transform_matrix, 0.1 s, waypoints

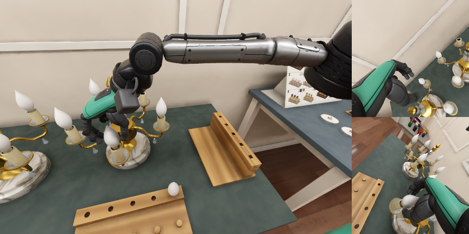R 414 65 252, 3 0 -100, 20 98 1, 39, tips 15 20 124, 24 75 125, 6 74 125, -10 42 57, -22 41 51. L 536 326 462, 0 0 -100, -98 20 0, 43, tips 15 -18 124, 24 -76 125, 6 -76 125, -10 -40 66, -21 -39 59. Base. Head -14 32. Camera 154 -22 518, 73 -21 -65, -24 -97 4
right matrix: -0.979 0.200 0.031 0.414 0.200 0.980 -0.001 0.065 -0.030 0.005 -1.000 0.252; gripper: 0.039; thumb: 0.015 0.020 0.124; index: 0.024 0.075 0.125; middle: 0.006 0.074 0.125; ring: -0.010 0.042 0.057; little: -0.022 0.041 0.051
left matrix: -0.205 -0.979 0.002 0.536 -0.979 0.205 -0.005 0.326 0.004 -0.003 -1.000 0.462; gripper: 0.043; thumb: 0.015 -0.018 0.124; index: 0.024 -0.076 0.125; middle: 0.006 -0.076 0.125; ring: -0.010 -0.040 0.066; little: -0.021 -0.039 0.059
base: 0.000 0.000 0.000
head: -0.250 0.556

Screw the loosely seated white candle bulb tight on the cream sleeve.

right matrix: -0.970 -0.242 0.036 0.415 -0.242 0.970 -0.005 0.063 -0.034 -0.014 -0.999 0.251; gripper: 0.040; index: 0.024 0.074 0.125; ring: -0.010 0.042 0.062; little: -0.021 0.039 0.057
left matrix: -0.205 -0.979 0.001 0.536 -0.979 0.205 -0.004 0.326 0.004 -0.002 -1.000 0.462; gripper: 0.044; index: 0.024 -0.075 0.125; ring: -0.010 -0.039 0.065; little: -0.022 -0.039 0.059
head: -0.247 0.556
